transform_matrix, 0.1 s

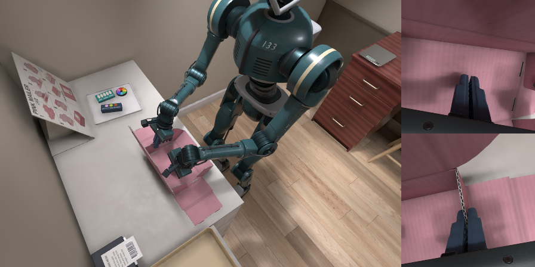R 501 -101 53, 40 -2 -92, -2 -100 1, 2. L 504 33 37, 17 -38 -91, -13 -92 36, 2. Base. Camera 737 460 977, -39 -43 -81, -79 61 5
right matrix: 0.918 -0.022 0.396 0.501 -0.016 -1.000 -0.018 -0.101 0.396 0.010 -0.918 0.053; gripper: 0.002
left matrix: 0.976 -0.130 0.173 0.504 -0.055 -0.922 -0.383 0.033 0.209 0.364 -0.907 0.037; gripper: 0.002
base: 0.000 0.000 0.000

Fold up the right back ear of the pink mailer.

right matrix: 0.929 -0.013 0.369 0.499 -0.006 -1.000 -0.021 -0.100 0.369 0.018 -0.929 0.044; gripper: 0.000
left matrix: 0.945 -0.283 0.164 0.496 -0.219 -0.920 -0.325 0.042 0.243 0.271 -0.931 0.068; gripper: 0.042
base: 0.000 0.000 -0.001
